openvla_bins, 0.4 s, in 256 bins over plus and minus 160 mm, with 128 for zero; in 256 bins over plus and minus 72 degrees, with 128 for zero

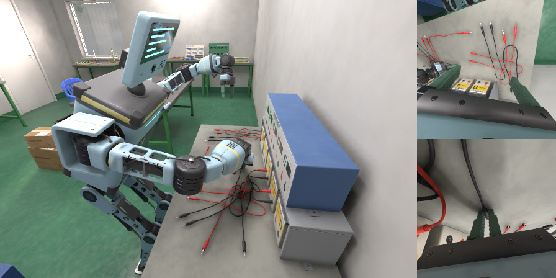R 173 137 998, 17 48 86, -96 -12 26, 11. L 118 -261 1177, 2 98 18, 50 -17 85, 110. Base. Camera 1444, -3 -86 -51

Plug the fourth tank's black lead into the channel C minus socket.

128 113 118 128 133 131 0 128 128 128 128 128 128 255 128 128 128
